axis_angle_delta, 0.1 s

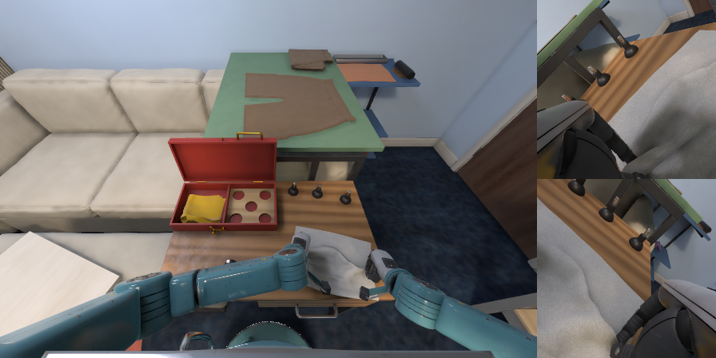R 318 -303 714, 0 0 -100, 97 -26 0, 0, tips 15 41 122, 16 55 124, 6 45 63. L 368 -97 716, 1 -1 -100, -95 33 -1, 4, tips 15 -30 125, 16 -55 127, 7 -43 74. Base. Head 0 50. Camera 147 0 1352, 64 0 -76, 0 -100 0

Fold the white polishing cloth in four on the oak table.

right position: 0.0 -0.1 -0.2; rotation: -0.21 0.97 -0.13 0.1; thumb: 0.1 1.3 -0.5; index: 0.2 -1.3 -0.5; middle: 0.0 0.0 0.0
left position: -0.1 0.2 -0.4; rotation: 0.76 0.65 0.07 0.5; gripper: 0.0; thumb: 0.0 -0.6 0.0; index: 0.1 0.8 -0.2; middle: 0.0 0.0 0.0
